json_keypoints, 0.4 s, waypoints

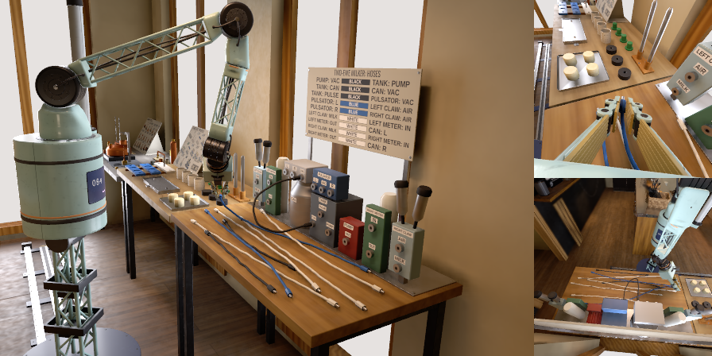R 500 395 96, -12 69 -71, 98 18 1, 14. Base. Camera 947 -1480 639, -12 96 -24, 99 13 2
{"arm": {"points": [514.8, 311.8, 180.8, 483.4, 391.9, 95.4, 517.2, 398.2, 95.8]}, "base": [0.0, 0.0, 0.000]}

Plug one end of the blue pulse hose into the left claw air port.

{"arm": {"points": [481.2, 306.7, 206.6, 480.6, 392.3, 121.9, 500.5, 390.1, 121.9]}, "base": [0.0, -0.1, 0.000]}
